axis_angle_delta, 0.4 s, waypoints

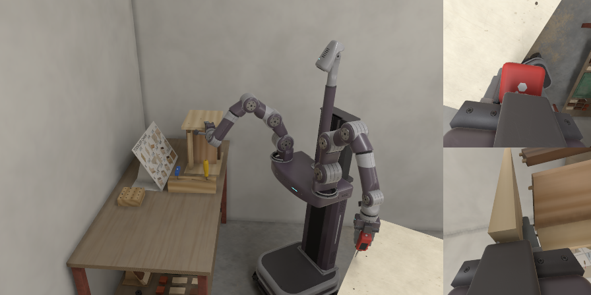R 390 -506 1084, -20 -98 -2, 3 2 -100, 22. L 90 480 874, 0 0 -100, 77 -64 0, 46. Base. Camera 1125 1264 1908, -38 -81 -45, -90 43 0

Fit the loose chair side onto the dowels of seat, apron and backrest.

right position: -0.1 -0.2 -1.3; rotation: -0.85 0.48 -0.20 2.5; gripper: 0.0
left position: 0.0 0.0 0.1; rotation: 0.03 -1.00 0.03 0.1; gripper: 3.6
